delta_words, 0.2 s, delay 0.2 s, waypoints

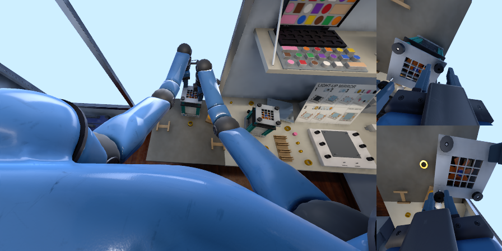R 74 641 523, -1 100 0, -16 0 99, 25. L -21 642 648, -1 100 0, -16 0 99, 41. Base. Camera 871, 0 89 45, 100 0 0

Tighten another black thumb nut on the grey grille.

R right 1 down 19 tipaway 0 close 24 L right 1 down 18 tipaway 0 close 23 B500500500
